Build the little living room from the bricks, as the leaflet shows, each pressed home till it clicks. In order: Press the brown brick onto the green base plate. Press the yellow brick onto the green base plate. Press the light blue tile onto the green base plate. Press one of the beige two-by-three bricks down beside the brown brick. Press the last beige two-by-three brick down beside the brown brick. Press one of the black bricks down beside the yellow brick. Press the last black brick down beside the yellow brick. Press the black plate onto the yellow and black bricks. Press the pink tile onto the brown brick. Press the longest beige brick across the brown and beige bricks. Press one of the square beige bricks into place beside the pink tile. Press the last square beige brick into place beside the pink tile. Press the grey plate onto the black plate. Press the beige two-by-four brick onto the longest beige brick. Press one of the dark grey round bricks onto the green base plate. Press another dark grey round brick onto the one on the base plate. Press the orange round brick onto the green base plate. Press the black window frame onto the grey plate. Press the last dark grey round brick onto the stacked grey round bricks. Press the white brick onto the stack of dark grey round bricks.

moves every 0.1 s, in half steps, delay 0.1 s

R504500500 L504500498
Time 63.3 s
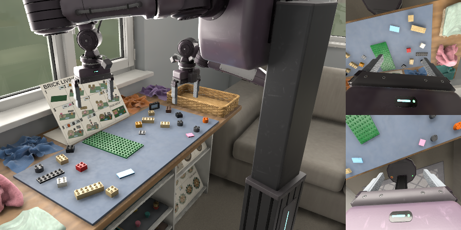C524 R517608532500600500575499566110e603578502 L436595485500600500425500434110e441512413

R508500505502500502500
R511498511504502502500
R521490530507504507500
R535480556515506511500
R547472573523510514500
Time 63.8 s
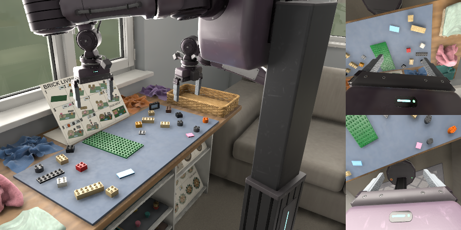C524 R521605539496600507577499564110e608578503 L436595485500600500425500434110e441512413

R554468583525512516500
R556466588526510519500
R554466587526510519500
R554464589526512519500
R554464589526510519500
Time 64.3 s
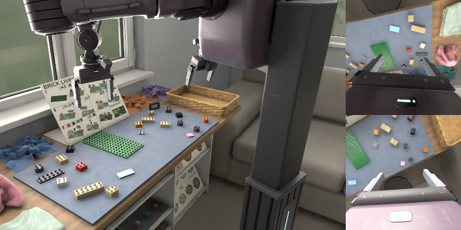C524 R535595563482593533583497555110e624574503 L436595485500600500425500434110e441512413

R554464587526510519500
R554462587526512519500
R550460587526510519500
R546462583524508518500
R536470564519506514500
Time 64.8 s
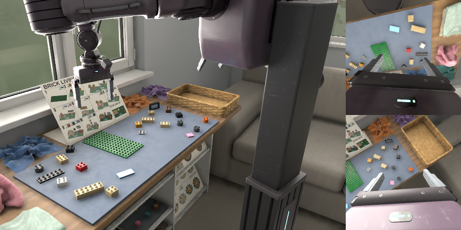C524 R549585587473578556589498546110e617574486 L436595485500600500425500434110e441512413

R523480538511504509500
R514490521506502505500
hold
R509498507
hold
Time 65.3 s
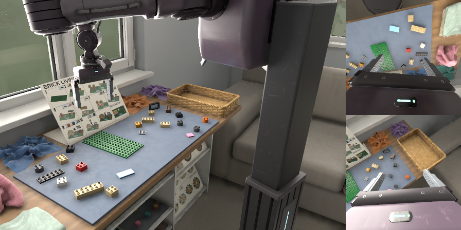C524 R551583592472574561590498544110e612574483 L436595485500600500425500434110e441512413

hold
hold
hold
R508500505
hold
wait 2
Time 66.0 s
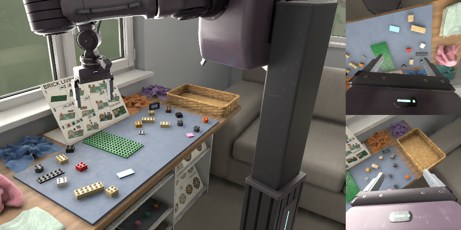C524 R551583592472574561590498544110e612574484 L436595485500600500425500434110e441512413

R508502505 L506502501
R508510505e537514552 L506510501e499514508
R508522503e537528552 L504522498e499528508
R508532503e535540552 L504532498e499538508
R508540505e537544552 L504540500e499544508
R508548505e541544552 L506550501e499546508
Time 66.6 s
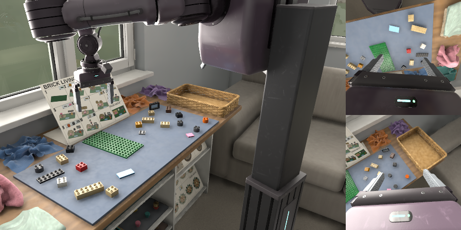C524 R551589591472574561590499544110e613581484 L436601485500600500425500434110e441519413

R508550505e541544550 L506552501e499548508
R508544505e536544550 L504544498e499546508
R508540505e534544549 L504540498e499544508
R508538503e534544549 L504540498e499544508
R506538503e532546549 L504538500e499544508
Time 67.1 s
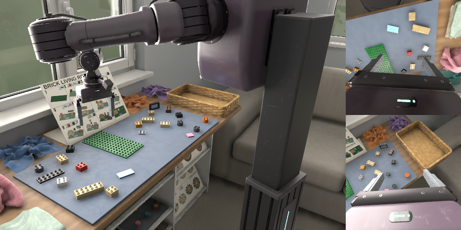C524 R552602592472574561590499544110e614592484 L436614485500600500425500434110e441531413

R506538505e532546549 L504538500e499544508
R506540505e534544549 L506540501e499544508
R508540505e534544547 L506540501e499544508
R508540503e532544547 L504540498e499544508
R508540503e532544547 L504540498e499544508
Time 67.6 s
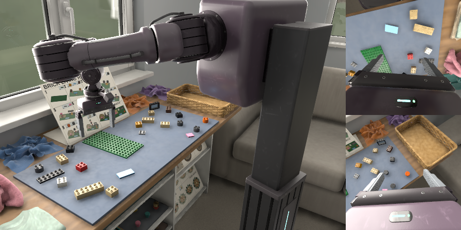C524 R551613592472574561590498544110e614603484 L436625485500600500425500434110e441542413

R506538503e532544547 L504540500e499544508
R506538505e530544547 L504538500e499544508
R506540505e530544547 L504540500e499544508
R508540505e532544547 L506540499e499544508
R508538505e532544547 L506538501e499544508
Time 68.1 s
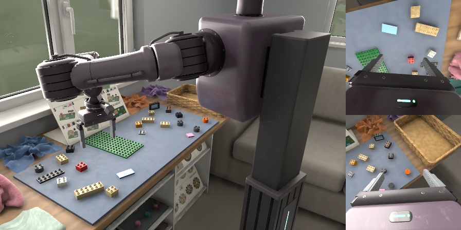C524 R551624591471574561590499544110e614614484 L436636485500600500425500434110e441553413

R508538503e530544545 L504538500e499544508
R506534503e526546545 L504536498e499542506
R506526503e522546546 L504528498e499540506
R506516505e526530547 L504516500e499526506
R508506505500500502500e530512547
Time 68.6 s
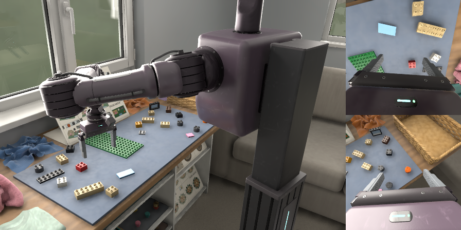C524 R551633591471574561590499544110e613625484 L436645485500600500425500434110e441563413

Re532502545
hold
hold
hold
B503497497
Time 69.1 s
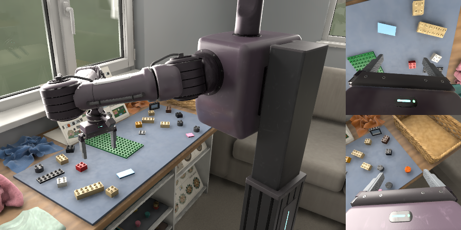C524 R551633591471574561590499544110e613624484 L436645485500600500425500434110e441563413

B509489491
B517478483
B525468475
B531460468
B535454464
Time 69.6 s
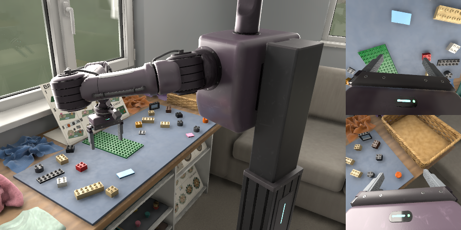C524 R565633609476574562593499537110e617625498 L442645511500600500420500440110e442563440

B536451461
B536450460
B534453462
B532458467
R492500497 B528465472
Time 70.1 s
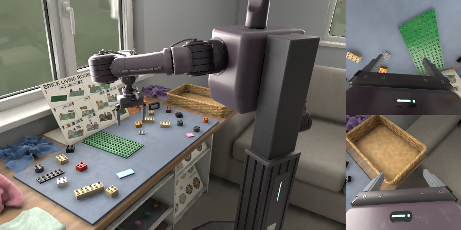C524 R596634640484574565597500524110e637625525 L460645560500600500412500452110e449563489

B522473478
R497498494 B515483486
B507493494
hold
hold
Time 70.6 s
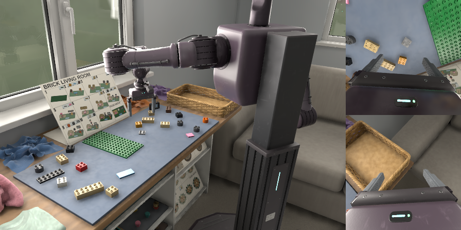C524 R606634649487574566598500519110e644624533 L467645576500600500410500456110e453563505

hold
hold
hold
hold
hold
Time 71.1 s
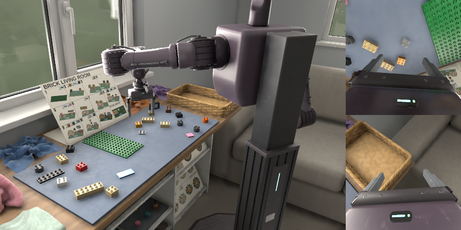C524 R605634649488574566598499519110e644624533 L467645576500600500410500456110e453563505

hold
hold
L506498505500502500460
L511498515500504500460e502498524
L523498538500508500460e503488549
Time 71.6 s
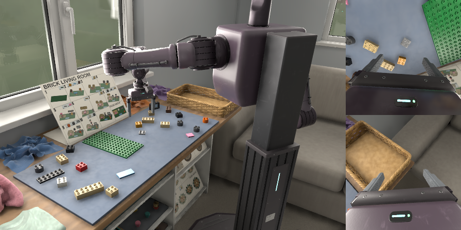C524 R605633648488574566598499519110e644625533 L467645577500600500410500457108e453563507

L536500564500514500460e509480575
L550506587500520500460e520470606
L559512602500522502470e535462624
L562520610500524502500e552462627
L560524610502524500500e563480620
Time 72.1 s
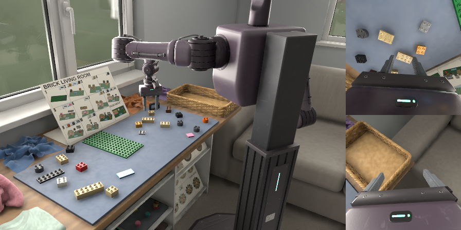C524 R605634648488574566598499519110e644624533 L480649601500600499403500474049e460555536

L558526608502524500500e574504613
L560530606500524500500e590520607
L561532604500524500500e605526602
L557528598502522500500
L547524579502518500500
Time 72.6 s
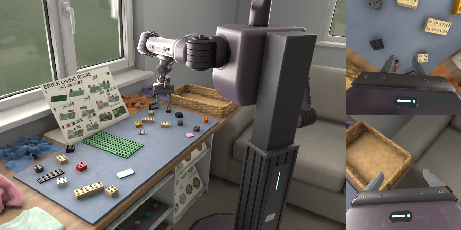C524 R606634649488574566598499519110e644624533 L496657631500600499400500497049e485558564

L535518558502514500500
L519510532502508500500
L507504513502504500500
L502502502
hold
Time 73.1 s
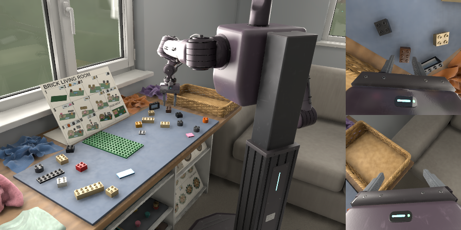C524 R606634648488574566598499519110e644624533 L501660641500600500400500504049e500563571

hold
hold
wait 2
L499496492
hold
L499498494
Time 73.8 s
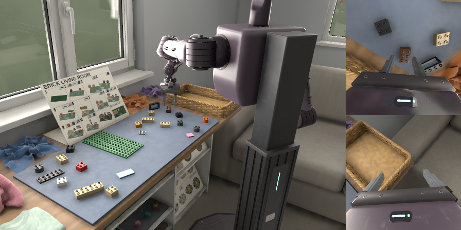C524 R606634648488574566598499519110e644624533 L501659640500600500400500504049e499563570

hold
hold
L497506494
L495516493500498500500
L495524493
L499524494500498500460
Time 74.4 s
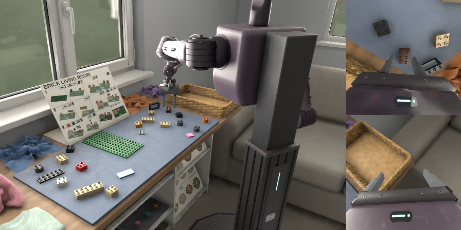C524 R606634648488574566598499519110e644624533 L500662640500600500400500503049e500565570

L501518494500498500460
L500510496500500500460
hold
L500500496500500500460
L500498496500500500469
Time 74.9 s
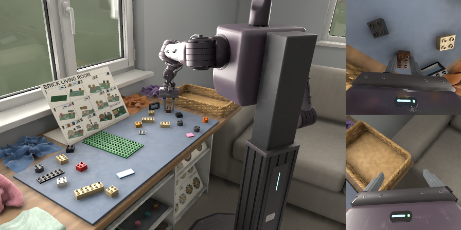C524 R606634648488574566598499519110e644624533 L500666640500600500400500503031e502567571

hold
hold
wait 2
L497492490
L492484479500502500500
L480470454500506500500
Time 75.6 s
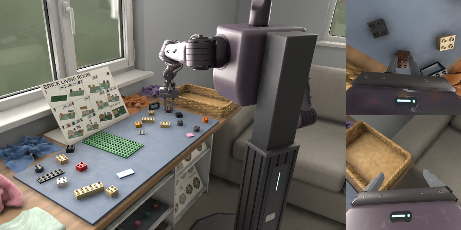C524 R606634649488574566598499519110e644624533 L500665639500600500400500503030e498565570

L471458429500508500500
L461454406500510498500
L456460389500514498500
L451472379500516498500
L449484377500516500500
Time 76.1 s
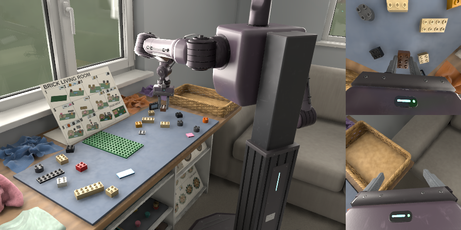C524 R605634648488574566598499519110e644624533 L490655616500600501401500513030e468556548

L450494375498516500500e433484397
L450498375498516500500e444484394
L450500375498516500500e452496387
L449500377498516500500
L450500375498514500500
